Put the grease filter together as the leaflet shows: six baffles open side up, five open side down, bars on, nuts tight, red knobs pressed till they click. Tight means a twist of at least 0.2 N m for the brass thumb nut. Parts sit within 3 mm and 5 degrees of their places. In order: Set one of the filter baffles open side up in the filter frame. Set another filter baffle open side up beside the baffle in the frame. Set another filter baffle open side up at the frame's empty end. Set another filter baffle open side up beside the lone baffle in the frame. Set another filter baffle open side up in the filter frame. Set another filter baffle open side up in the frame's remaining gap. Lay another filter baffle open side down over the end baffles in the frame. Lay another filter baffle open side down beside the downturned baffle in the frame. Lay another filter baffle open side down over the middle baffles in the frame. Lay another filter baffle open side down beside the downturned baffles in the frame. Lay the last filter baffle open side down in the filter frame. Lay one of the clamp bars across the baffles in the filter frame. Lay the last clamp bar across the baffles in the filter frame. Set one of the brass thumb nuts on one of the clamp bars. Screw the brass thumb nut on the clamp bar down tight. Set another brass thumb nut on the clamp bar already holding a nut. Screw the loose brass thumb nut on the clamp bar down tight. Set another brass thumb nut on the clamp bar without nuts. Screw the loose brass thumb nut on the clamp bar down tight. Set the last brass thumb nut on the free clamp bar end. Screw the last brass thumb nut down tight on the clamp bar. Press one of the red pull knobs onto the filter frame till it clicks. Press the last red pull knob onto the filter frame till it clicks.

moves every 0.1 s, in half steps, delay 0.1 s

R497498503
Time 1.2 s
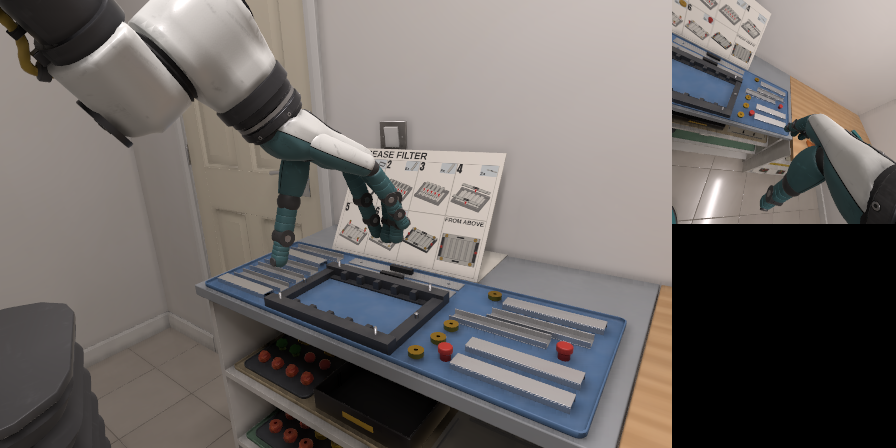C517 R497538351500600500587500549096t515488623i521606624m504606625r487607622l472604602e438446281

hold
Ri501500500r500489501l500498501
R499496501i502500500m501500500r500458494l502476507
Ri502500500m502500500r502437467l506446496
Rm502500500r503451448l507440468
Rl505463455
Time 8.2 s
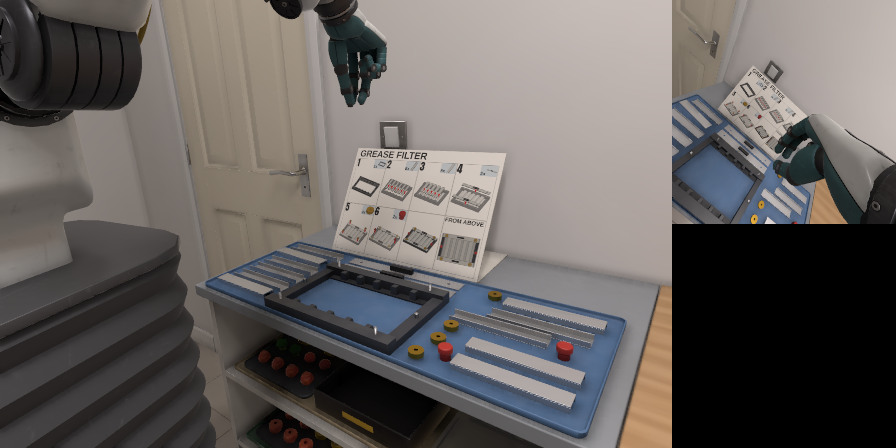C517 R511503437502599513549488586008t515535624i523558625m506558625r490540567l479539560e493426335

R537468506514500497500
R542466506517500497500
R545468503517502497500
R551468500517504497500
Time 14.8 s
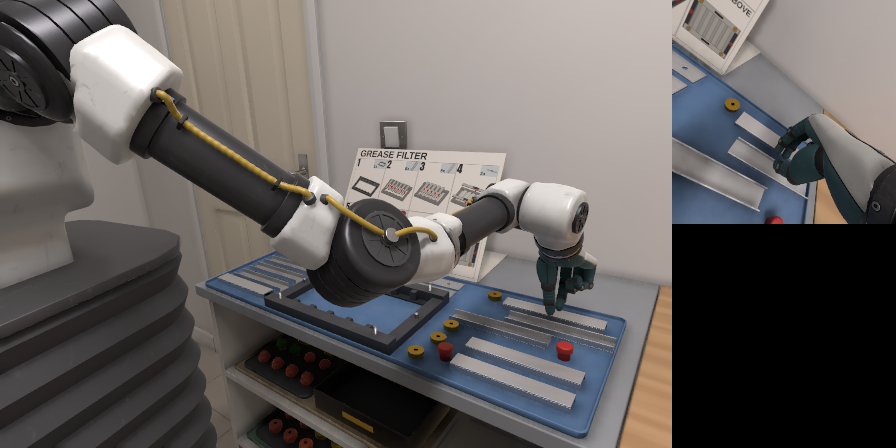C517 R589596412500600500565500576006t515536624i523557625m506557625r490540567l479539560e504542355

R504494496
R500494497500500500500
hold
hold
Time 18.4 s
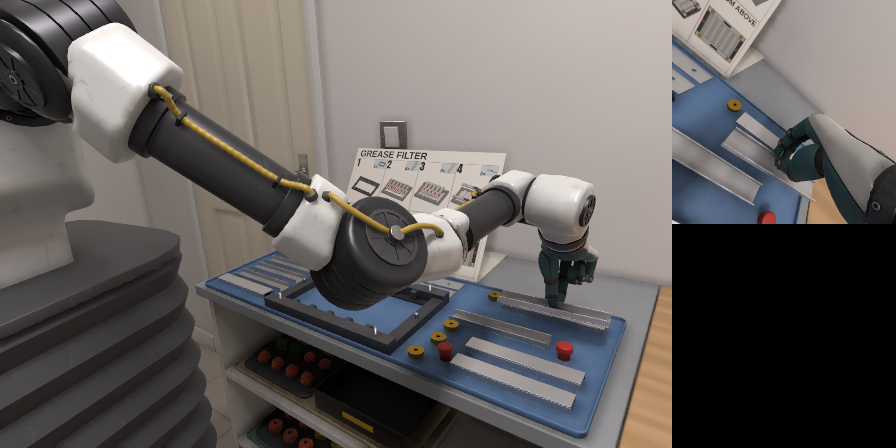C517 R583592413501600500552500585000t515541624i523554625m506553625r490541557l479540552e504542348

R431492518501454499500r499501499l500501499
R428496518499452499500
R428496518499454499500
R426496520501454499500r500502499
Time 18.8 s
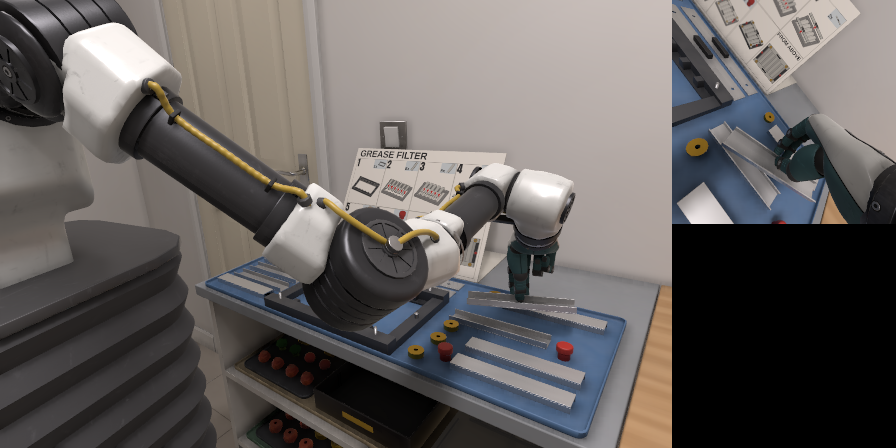C517 R570591417502600500525500597000t515541624i523554625m506553625r490542556l478541551e503543342

R429496520501454499500
R429496520500452500500
R426498520500452500500
R429496520500454500500
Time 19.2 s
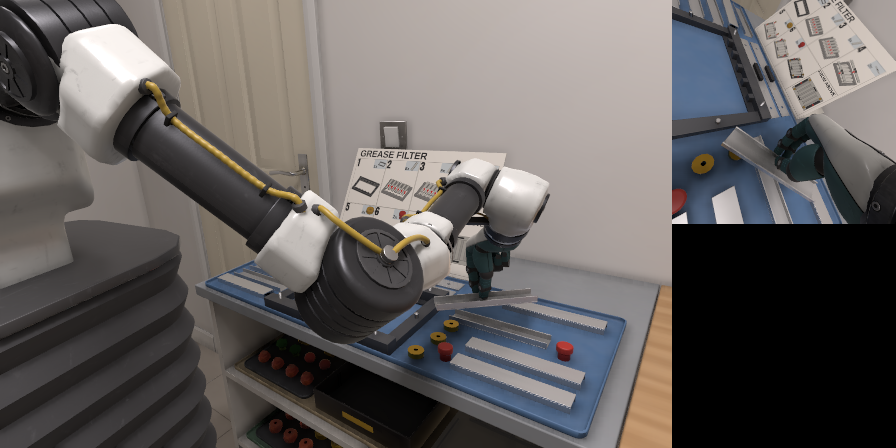C517 R556591421503600501491499600000t515541624i523554625m506553625r490543556l478541551e501545341

R429496520500454500500
R429496520501454499500
R428496518501452499500
R431498518500454500500
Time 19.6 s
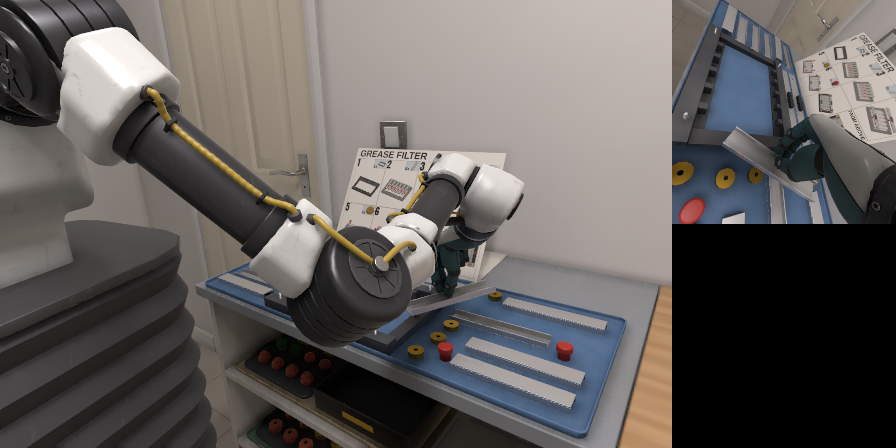C517 R541591425504600503458499591000t515541624i523554625m506553625r490543556l478541551e498548345

R433500518499456499500
R441502517499462499500
R449502514500468500500
R458502511500474500500
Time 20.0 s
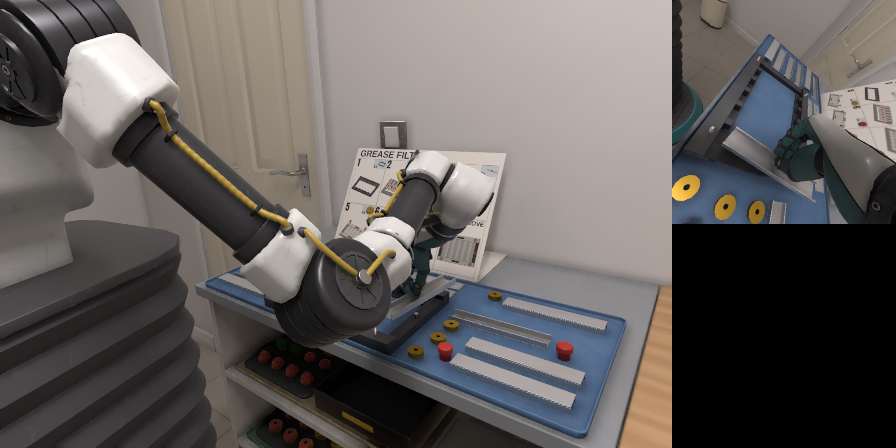C517 R528592429504600504432500574000t515541624i523554625m506553625r490543556l478541551e493553352

R470502507500482500500
R482504504500488500500
R490512501
R496512501
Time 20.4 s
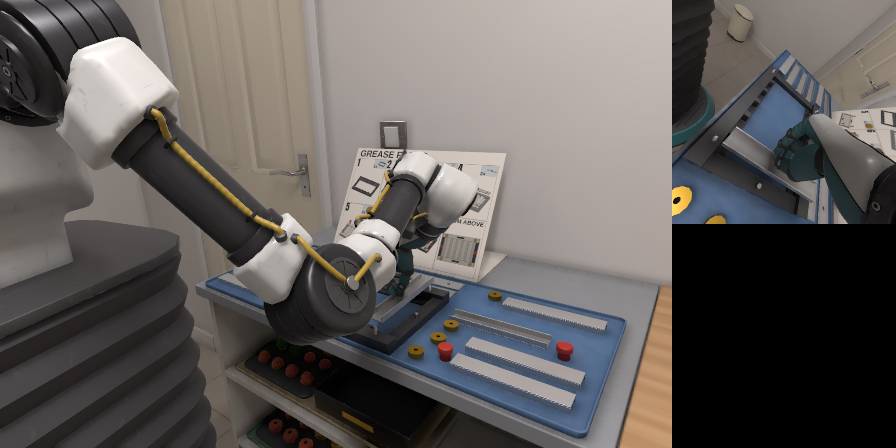C517 R522594430504600505424500565000t515541624i523554625m506553625r490543556l478541551e491554355

R497506500
hold
hold
hold
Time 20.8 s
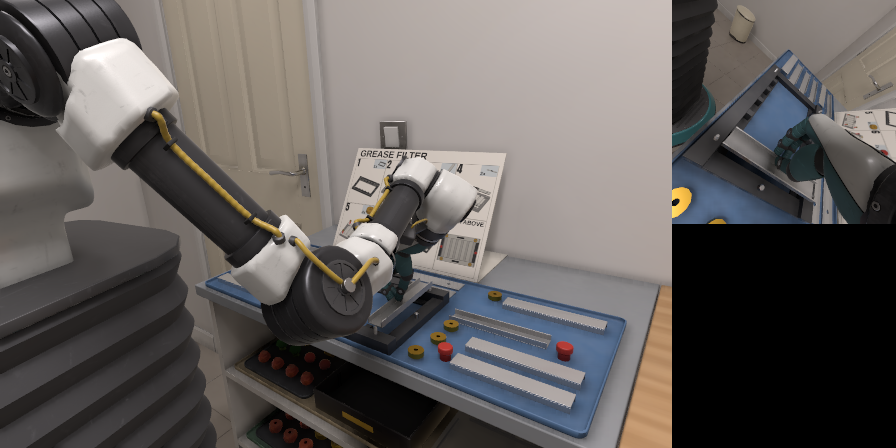C517 R522595430504600505424500565000t515541624i523554625m506553625r490543556l478541551e491555355

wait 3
R500496500499496499500
R500498500497492500500
R499506501
R497514500
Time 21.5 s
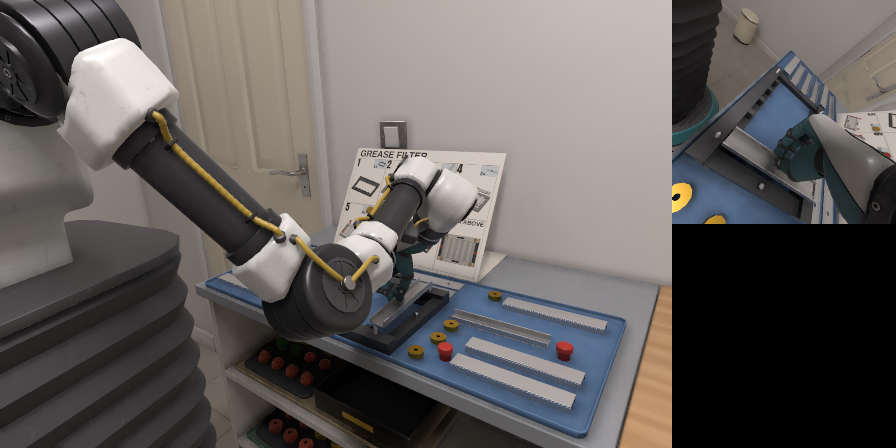C517 R523596430503600503421500562000t515541624i523554625m506553625r490543556l478541551e491555357

R496514499
R496510496
R497510497496500501500
R497514500493500504500
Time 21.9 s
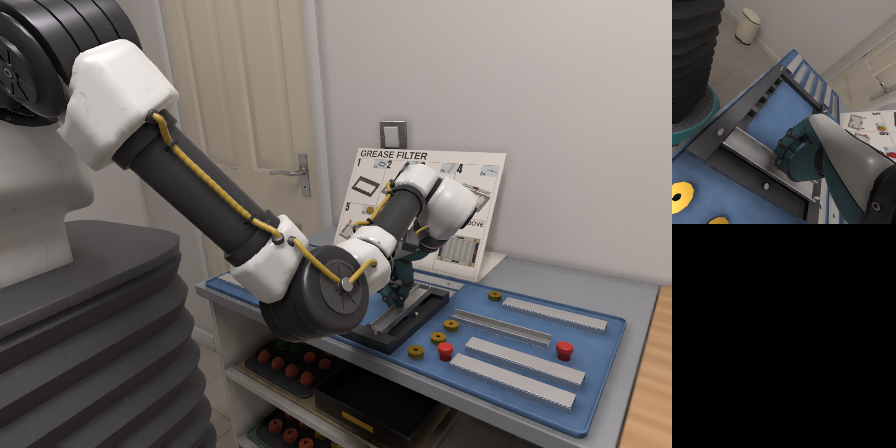C517 R523599430503600502422501562000t515541624i523554625m506553625r490543556l478541551e490555358

R497518503494500506500
R500518503496500504500
hold
hold
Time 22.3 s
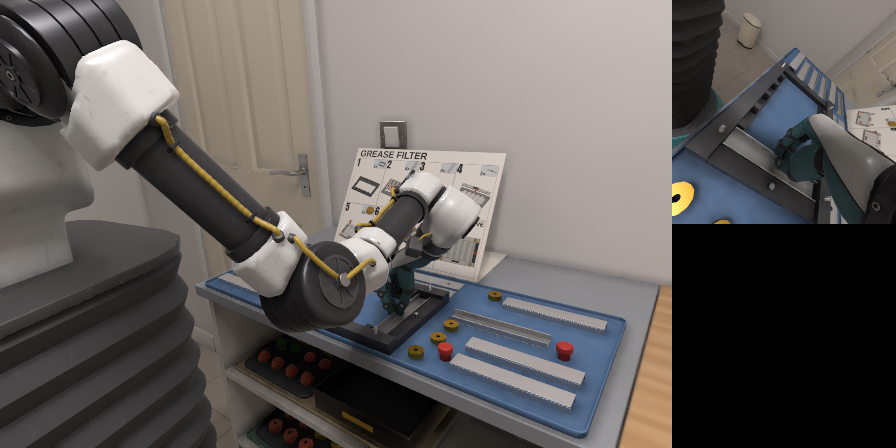C517 R523603430499600499421500562000t515541624i523554625m506553625r490543556l478541551e489555362

hold
hold
Rt501509497i499495498m500495498
R497498500t500503499i500498499m500498499
Rt500499500i500501500m500501500
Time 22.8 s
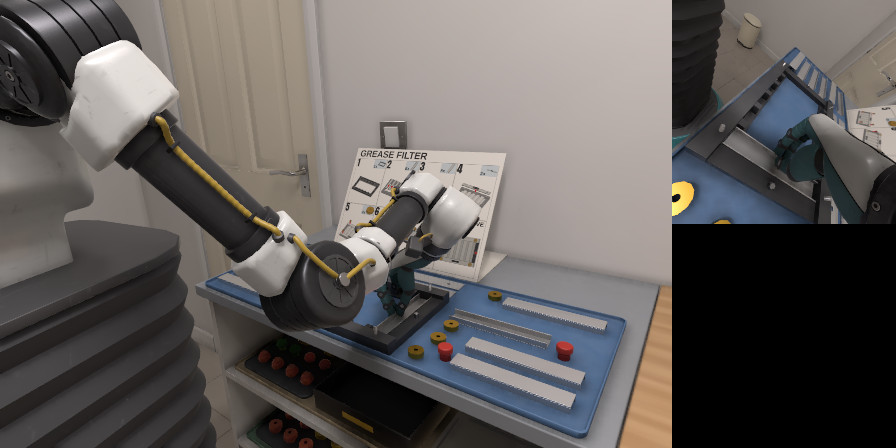C517 R523603430500600499422500562000t515541624i523554625m506553625r490543556l478541551e489555362

Rt500497500i500503500m500503500
Ri500503500m500503500
hold
R499494499t500498500m500502500r500499502l500499501
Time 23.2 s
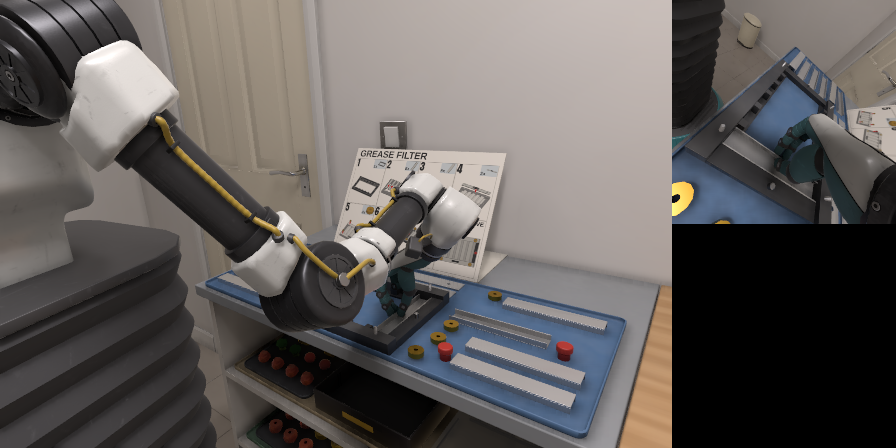C517 R523603430500600499422500562003t515538624i523557625m506556625r490543556l478541551e489555362

R499488499i500501500r500496503l501497503
R497478500t500498500r500499505l501498505
R497460500m500501500r500499503
R499448499r500501505l500500502
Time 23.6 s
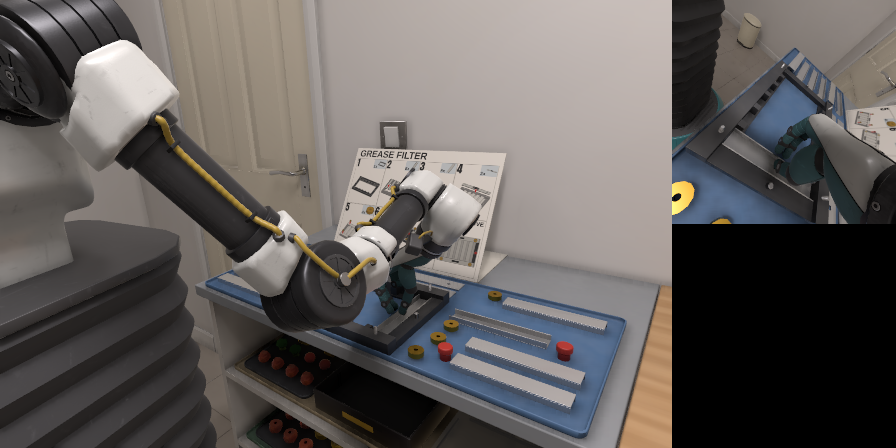C517 R523600430500600499422500562007t515536624i523558625m506558625r490541560l479539555e490554361

R506454497500510500500l500500502
R517468494500520500500r500501503
R530480490500532500500r500500502l500500502
R540486486500544500500
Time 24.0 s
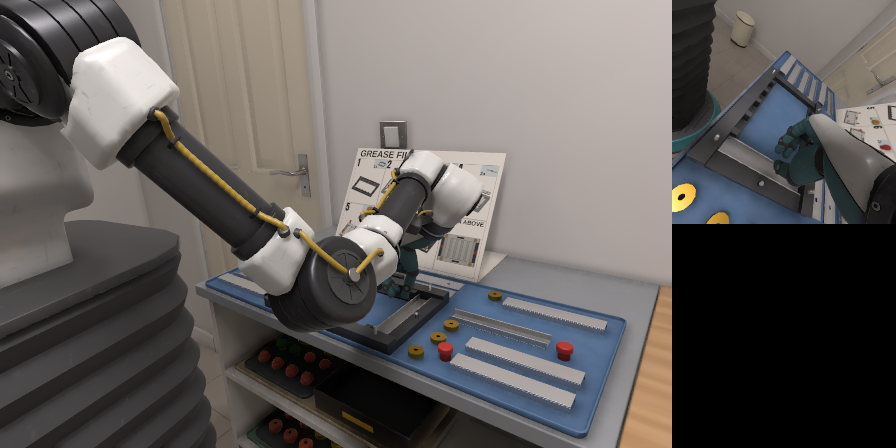C517 R527592429500600499431501572007t515536624i523558625m506558625r490541564l478539558e494552355

R544492485500550500500r500499501l501500502
R547496485501552499500r500499501
R548496486501552499500
R550498485501554499500
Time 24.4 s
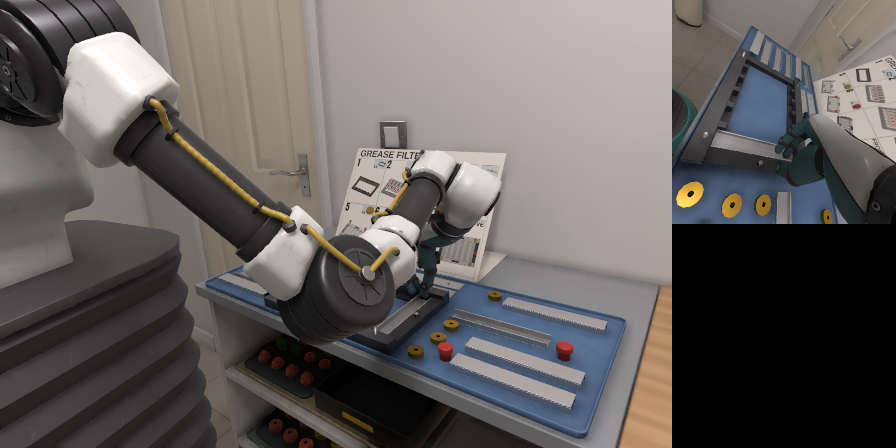C517 R537591426499600499462501593007t515536624i523558625m506558625r490540566l479539560e497549345

R548496486501552499500
R548496486501552499500
R548496486499552499500
R548498486499554499500
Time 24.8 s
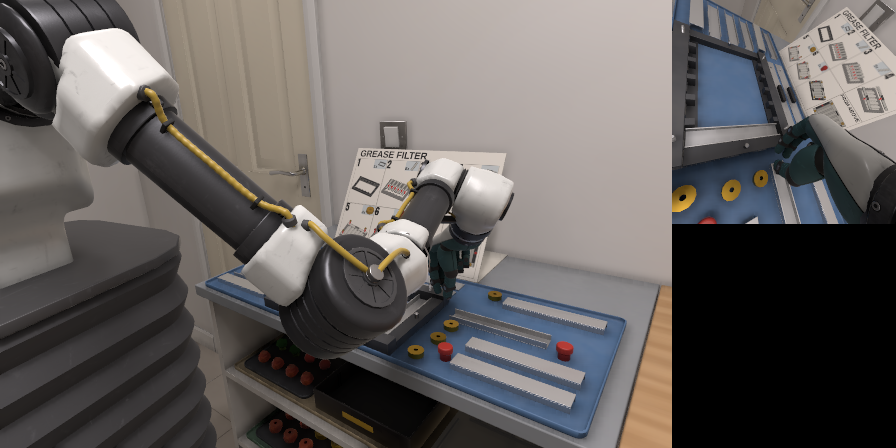C517 R546591423499600500495500600007t515536624i523558625m506558625r490540566l479539560e498547339

R548498486500554497500
R547498485501552499500
R547502485500550500500
R544508487499548499500
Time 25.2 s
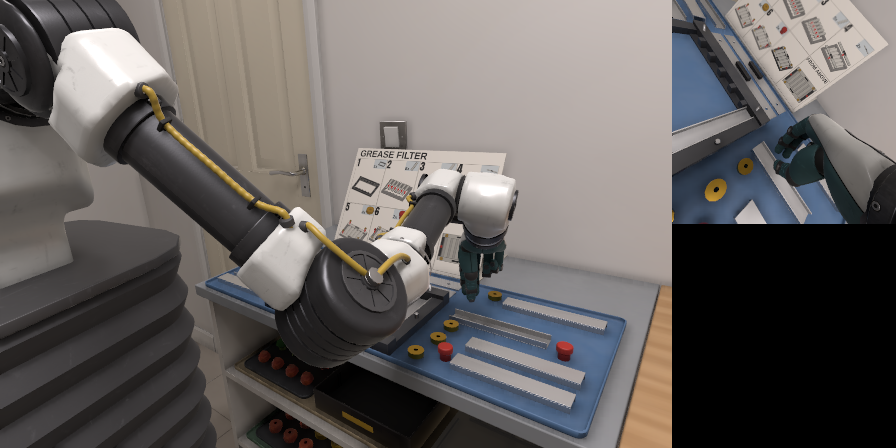C517 R557591420499600500534500594007t515536624i523558625m506558625r490540566l479539560e497548338

R535514490500542497500
R528518492500532497500
R521514493499524499500
R514508497500518500500
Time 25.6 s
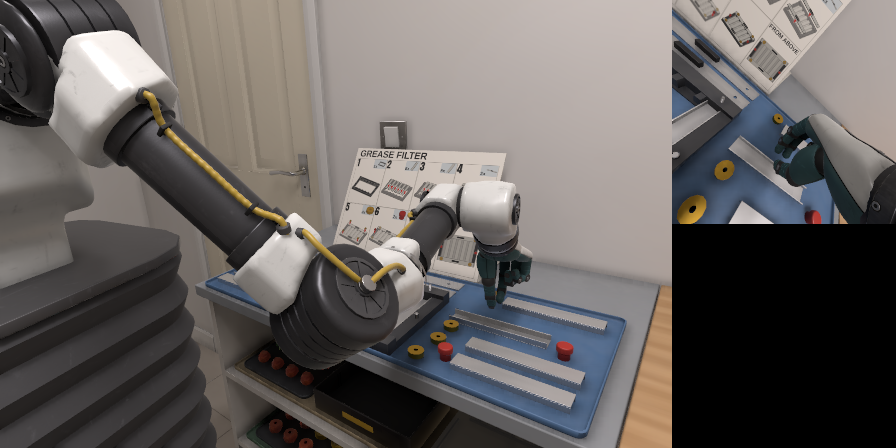C517 R565595417500600500558500581007t515536624i523558625m506558625r490540566l479539560e495550341

R507502499500510500500
hold
R497496500
hold
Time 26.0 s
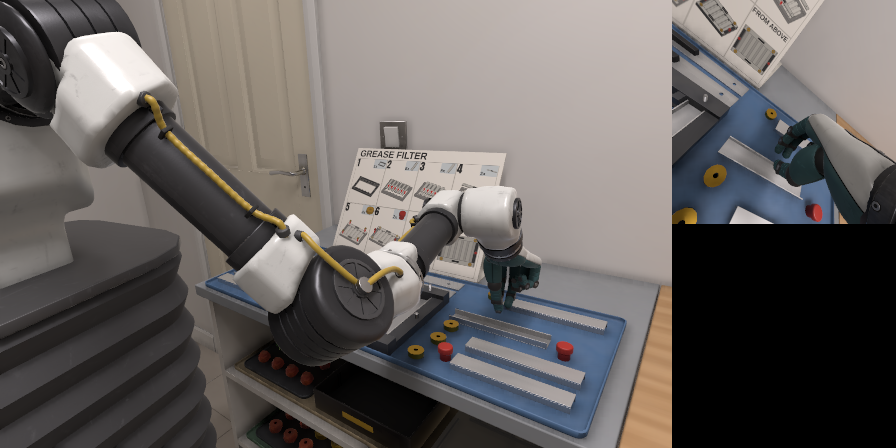C517 R567596417500600500563500577007t515536624i523558625m506558625r490540566l479539560e495551342

hold
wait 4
R499514499
R499530499
R499534501500502500500
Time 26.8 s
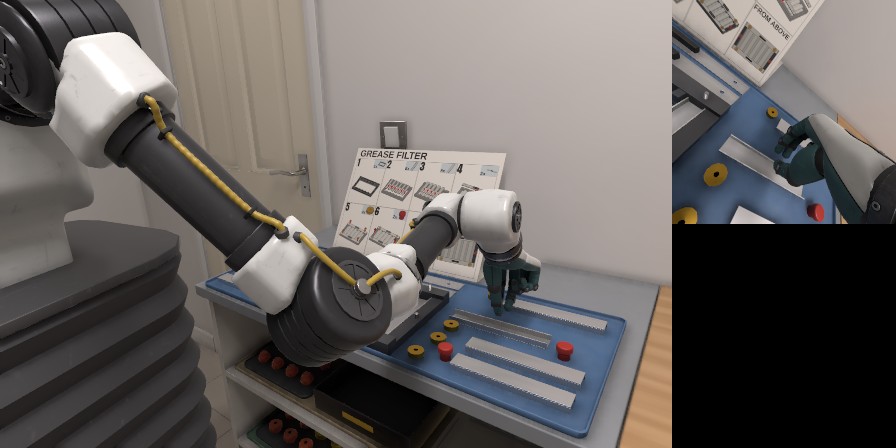C517 R567600417500600500563500577007t515536624i523558625m506558625r490540566l479539560e494552343

R499524501
R497514500
R497508500
hold
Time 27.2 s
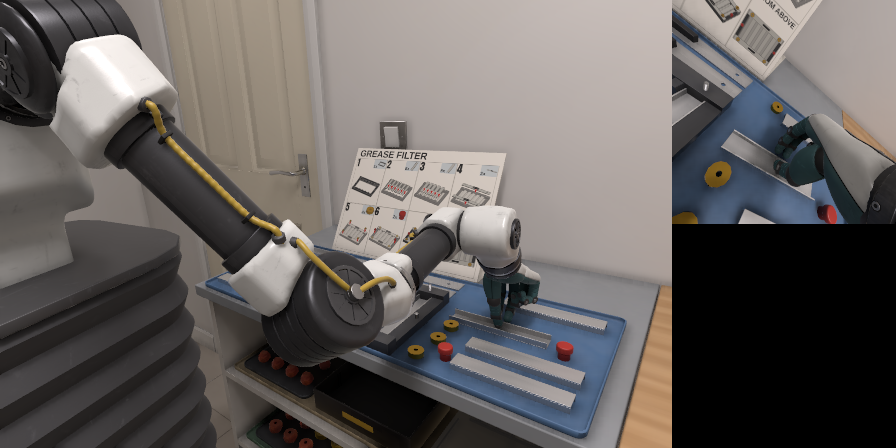C517 R567604417500600500564500577007t515536624i523558625m506558625r490540566l479539560e492553344

hold
hold
Rt500504500i501497500m500496500
hold
Rt500504500i500496500m500496500
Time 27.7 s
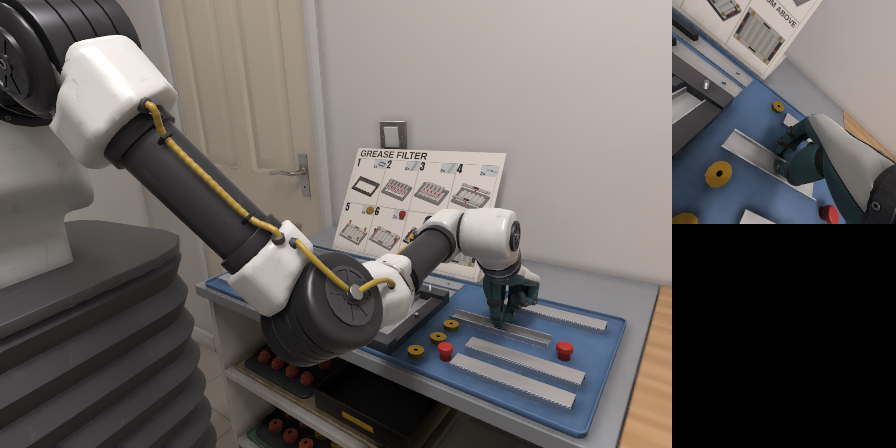C517 R567604417500600500564500577002t515538624i524556625m506556625r490540566l479539560e492553345

Rt500504500i500496500m500495500
Rt500499500i500496500
Rt501502499i499500500m500499499
Rt501508497i499498499m500498498r500500498l500500498
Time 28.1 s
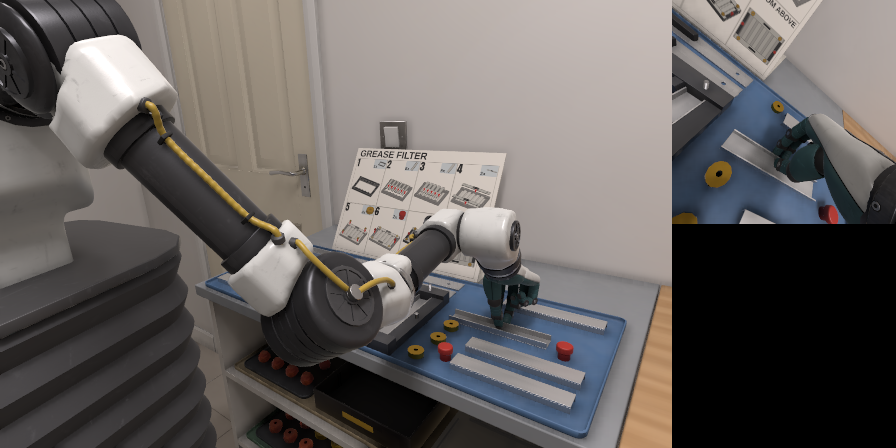C517 R567604417500600500564500577000t515538624i524553625m506553626r490540566l479539560e492553345

Rt502515495i498496498m500496497r500500497l500500497
R497492500m499495497r500500497
R497484500i499494498m499494497r500500497l501501497
R499468499t501512496i499493497r500500497
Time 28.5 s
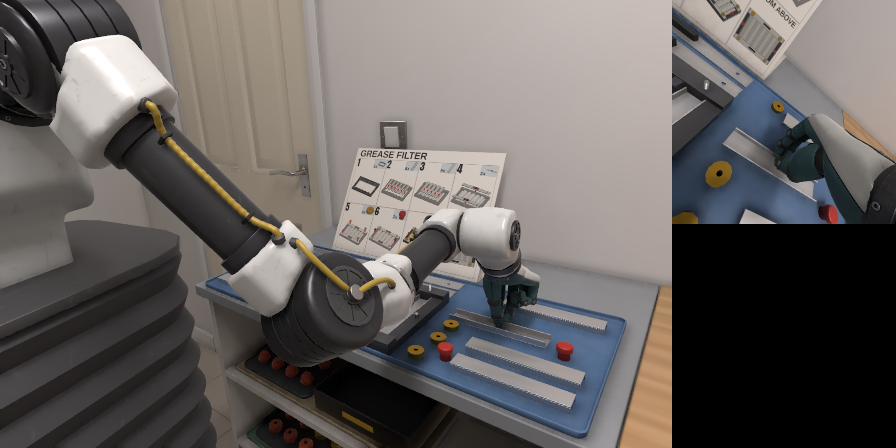C517 R567602417500600500564500577000t515541624i523554625m506553625r490540562l479540556e493553344

R497450500r500500497l501501498
R492444503501494499500r500500497l500500498
R482452507501486499500
R470468510499476499500i499494498r500501497l500500498
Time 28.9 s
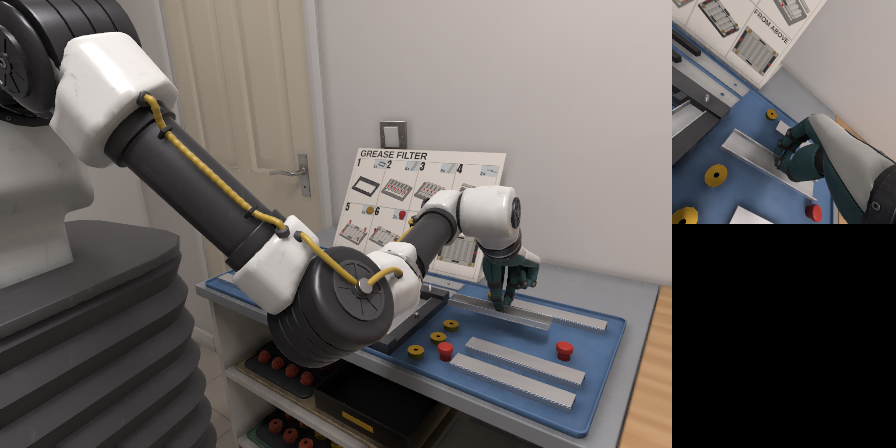C517 R566594418501600500560499580000t515541624i524553625m506553625r490540559l479540553e495550340

R458478514499468499500
R449488520500460500500
R445492521500456500500r499501499l500501499
R445496521501454499500
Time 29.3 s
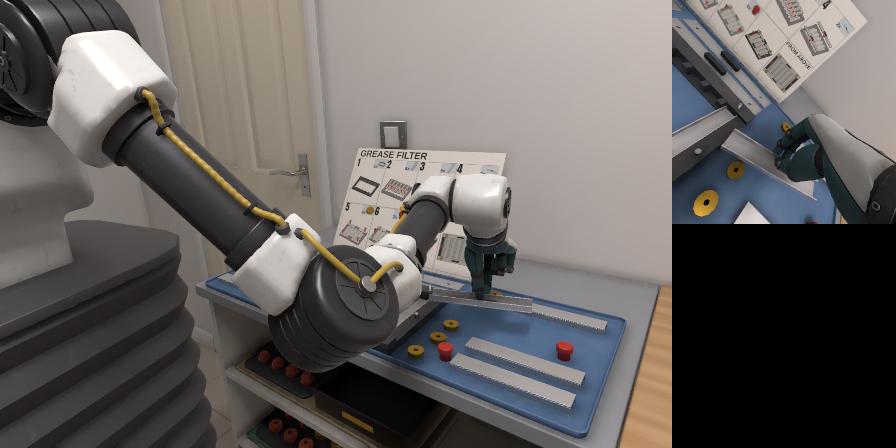C517 R556591421502600500536499593000t515541624i524553625m506553625r490541557l479540552e495550338

R443496520501454499500
R443496520499454499500t501512495r500502499l500501499
R442496521499454499500
R443498523501454499500
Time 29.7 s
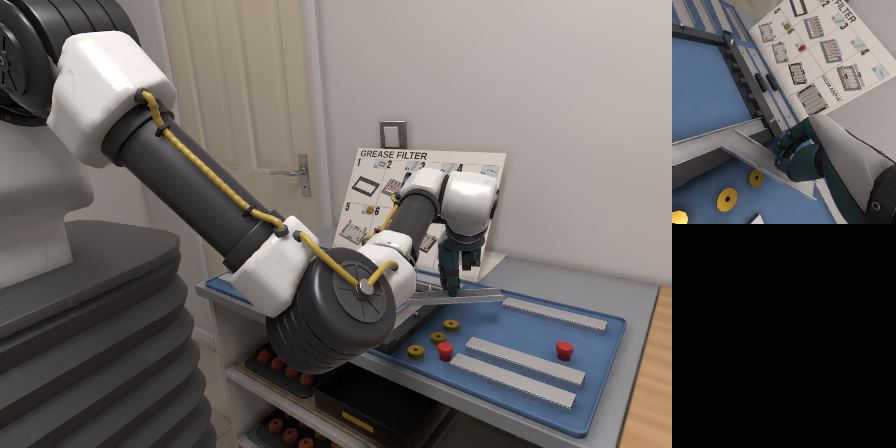C517 R544591425503600500503499600000t515541624i524553625m506553625r490543556l478542551e494551339

R443498523501454499500
R443496523500454500500
R442496521500454500500
R445496521500454497500
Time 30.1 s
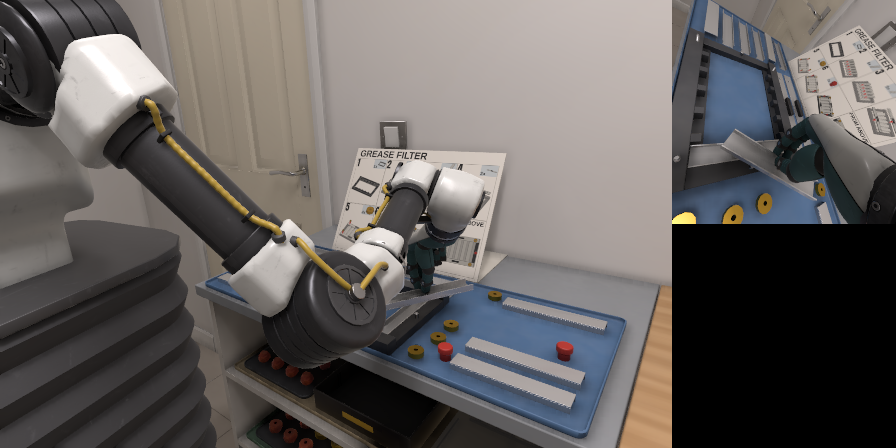C517 R531591431504600503466499594000t515541624i524553625m506553625r490543556l478542551e492553345

R442496521500454497500
R445498521500456500500
R446500520500458500500
R452502517499462499500
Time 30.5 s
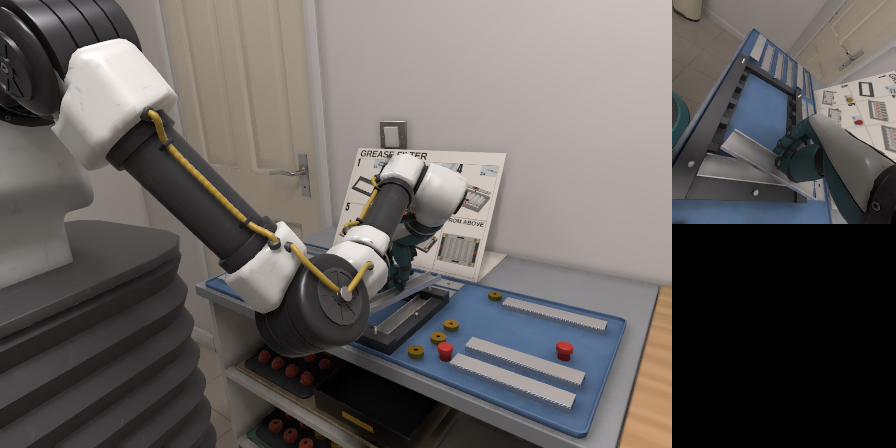C517 R520592435504600504437499578000t515541624i524553625m506553625r490543556l478542551e488556354

R460504514499466499500
R469502511500474500500
R475502508500482500500
R483504506500488500500
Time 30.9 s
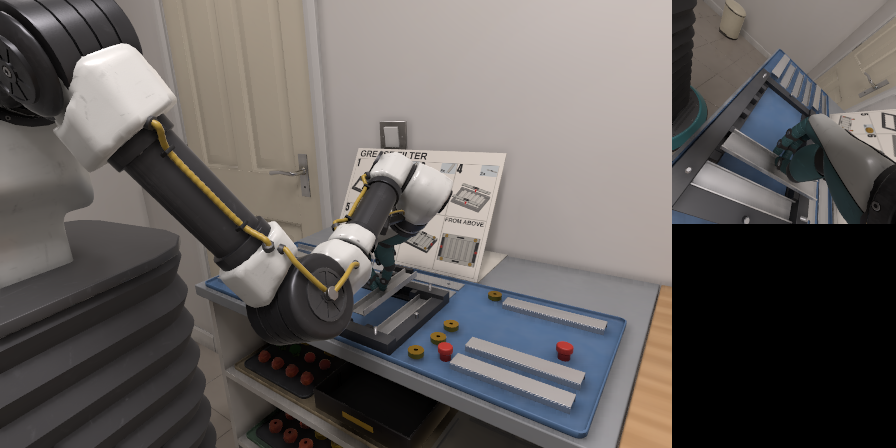C517 R514593437504600505425500566000t515541624i524553625m506553625r490543556l478542551e485558360

R493510501
R497512500
hold
hold
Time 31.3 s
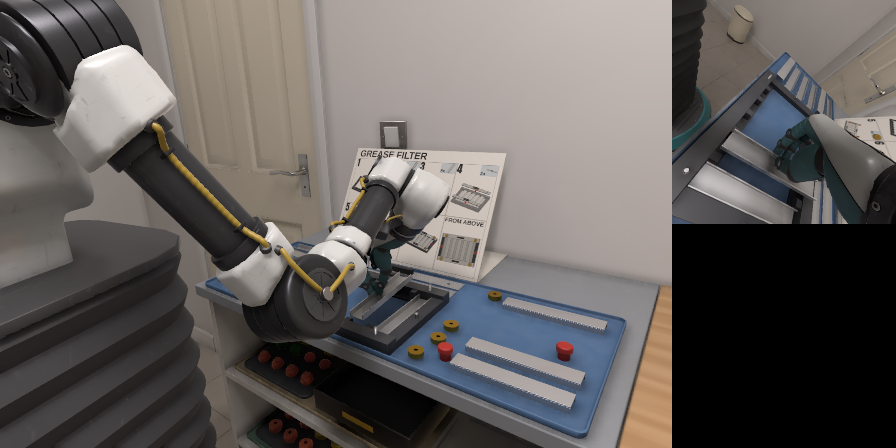C517 R514595438504600505424500565000t515541624i524553625m506553625r490543556l478542551e484559362

hold
hold
Rt500512496
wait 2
R499506499
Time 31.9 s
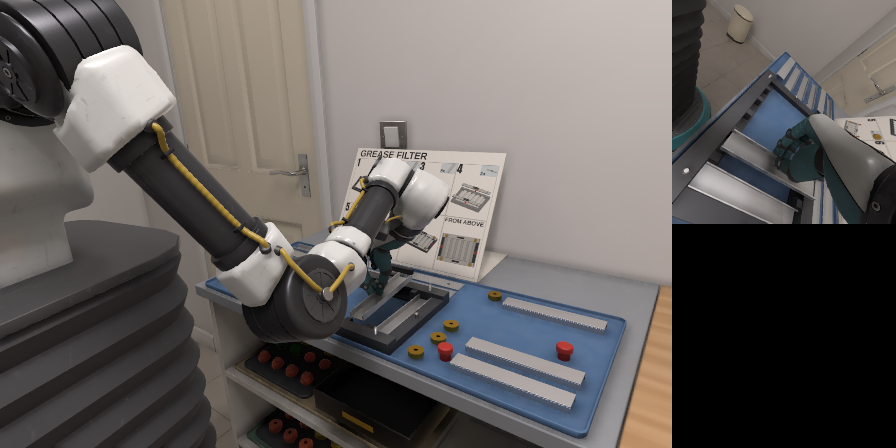C517 R514595438504600505424500565000t515541624i524553625m506553625r490543556l478542551e484559361

R499514499500500503500
R497514497
R497508497
R496510499497500503500
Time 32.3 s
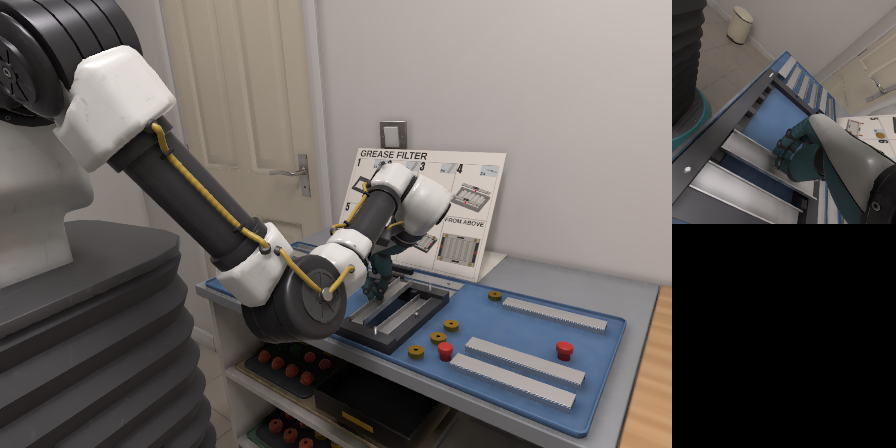C517 R514598437502600505424499565000t515541624i524553625m506553625r490543556l478542551e483559361

R497516500494500506500
R500518503494500506500
R499518501496500504500
hold
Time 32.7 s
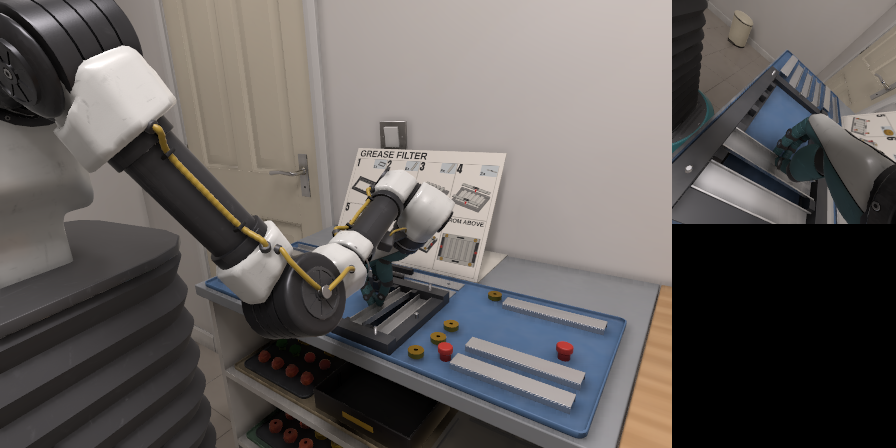C517 R514603437498600501424498565000t514541624i524553625m506553625r490543556l478542551e483558365

R497500500
hold
hold
hold
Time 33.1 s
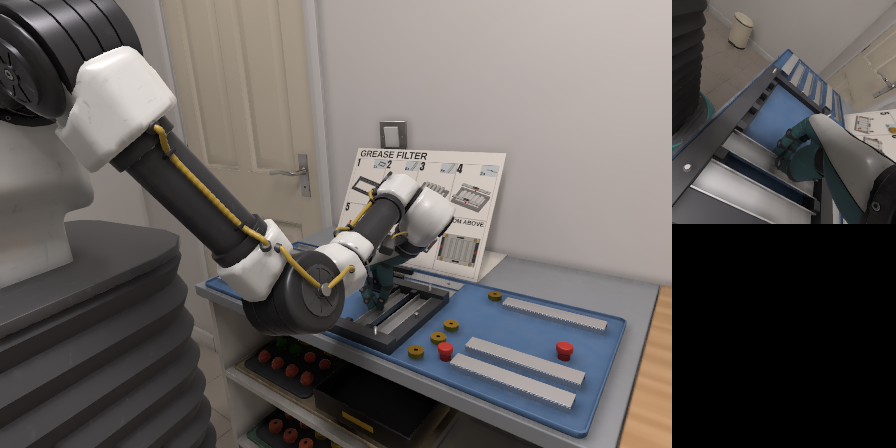C517 R514603437498600501424498565000t514541624i524553625m506553625r490543556l478542551e483558365

hold
Ri498493497
R500498500
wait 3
Rt500506498i499497499m500497499
Rt500499500i500499500m500499500
Rt500498500i500502500m500502500
Rt500497500i500503500m500503500
hold
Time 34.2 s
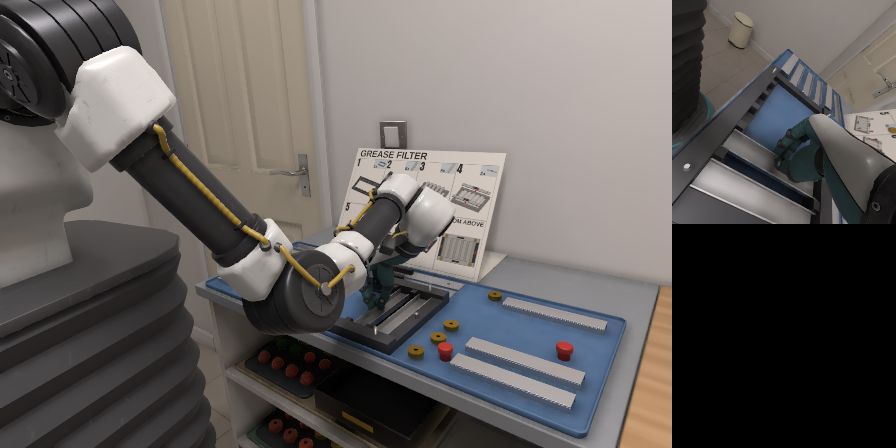C517 R514603437498600501424498565001t515539624i524555625m506555625r490543556l478542551e483558365

R497498500
R497494500
R497486500t500498501
R497470500r500499502l500499501
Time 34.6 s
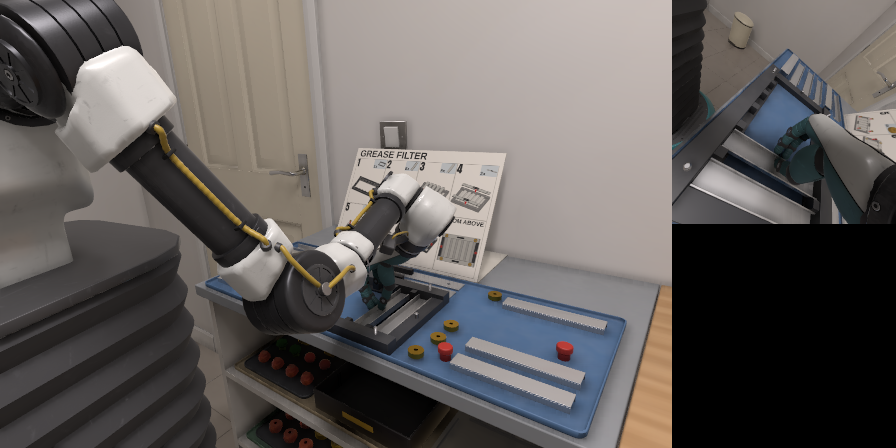C517 R514602437498600501424498565004t515537624i524557625m506557625r490543556l478542551e483558365

R497452500t500499500i500501500m500501500r500496504l501498505
R497444500r500499505l500499504
R497446500t500499500r500499503l501498504
R497460500r500501504l500499504
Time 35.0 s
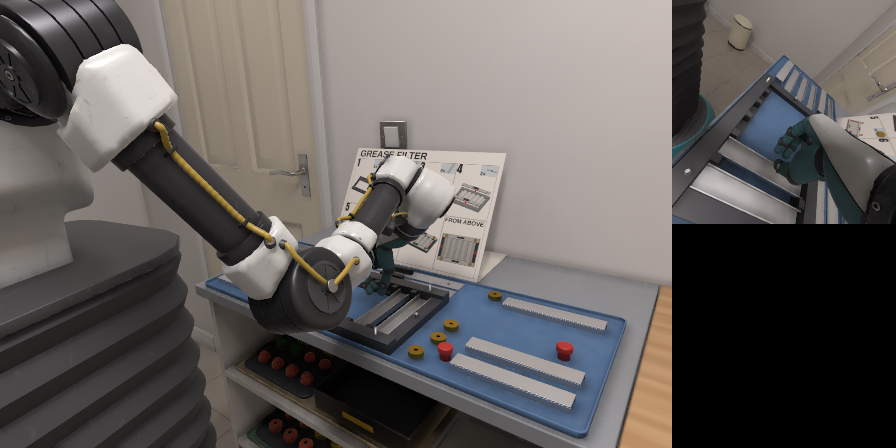C517 R514592437498600501424498565006t514536624i524558625m506558625r490541561l478540555e486557364

Rl501499504
Rr500501503
Rr500500502
R497496500
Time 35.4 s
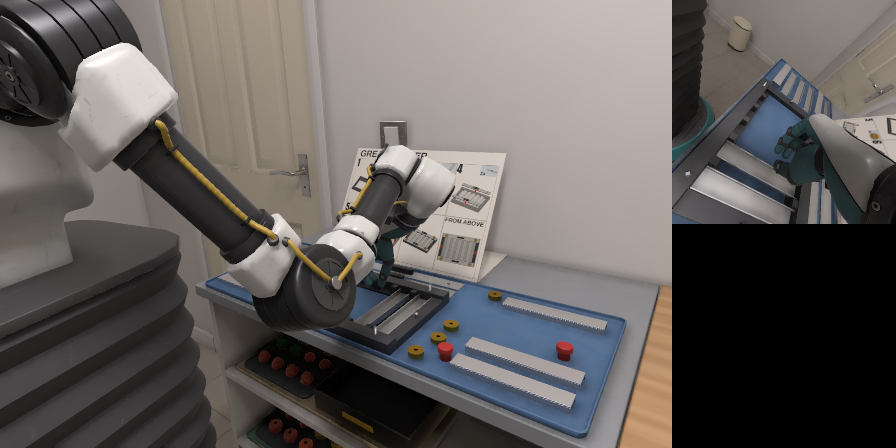C517 R514590438498600501424498565007t514536624i524558625m506558625r490541565l479539559e487556364

Rr500499501 B500502500
B501509501
Rr500499501 B503520502
R492496503499500499500 B504530503
B505540504
